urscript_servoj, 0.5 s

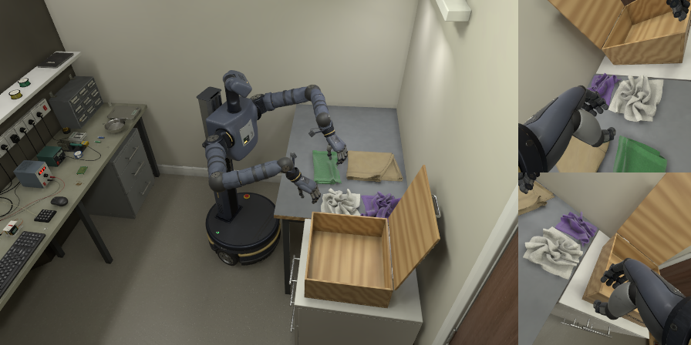R joints 102 55 -87 90 84 -68 22, 624 -277 211, 0 1 -100, 97 26 0, 38, tips 15 20 124, 21 73 125, 4 74 125, -13 74 122, -28 77 110. L joints 107 22 -95 82 80 -66 44, 634 24 212, 0 0 -100, -94 34 0, 38, tips 15 -21 124, 21 -73 125, 4 -74 126, -13 -74 122, -27 -76 109. Torso joints 590. Base. Camera 1132 -1451 1517, -41 62 -67, 86 50 -7
servoj([1.7841, 0.9546, -1.5208, 1.5717, 1.4634, -1.1873, 0.3917]) # right
rq_move(153) # right
set_thumb([0.015, 0.020, 0.124]) # right
set_index([0.021, 0.073, 0.125]) # right
set_middle([0.004, 0.074, 0.125]) # right
set_ring([-0.013, 0.074, 0.122]) # right
set_little([-0.028, 0.077, 0.110]) # right
servoj([1.8689, 0.3875, -1.6526, 1.4358, 1.4045, -1.1533, 0.7762]) # left
rq_move(154) # left
set_thumb([0.015, -0.021, 0.124]) # left
set_index([0.021, -0.073, 0.125]) # left
set_middle([0.004, -0.074, 0.126]) # left
set_ring([-0.013, -0.074, 0.122]) # left
set_little([-0.027, -0.076, 0.109]) # left
set_torso([0.590])
set_base([0.000, 0.000, 0.0000])

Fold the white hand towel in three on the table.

servoj([1.6931, 0.8342, -1.5070, 1.4653, 1.5010, -1.0984, 0.2324]) # right
rq_move(154) # right
set_middle([0.004, 0.073, 0.125]) # right
set_little([-0.028, 0.076, 0.110]) # right
servoj([1.8394, 0.3686, -1.7161, 1.5854, 1.1101, -1.0872, 1.1050]) # left
set_thumb([0.015, -0.020, 0.124]) # left
set_index([0.021, -0.074, 0.125]) # left
set_middle([0.004, -0.073, 0.126]) # left
set_ring([-0.013, -0.075, 0.122]) # left
set_little([-0.027, -0.077, 0.109]) # left
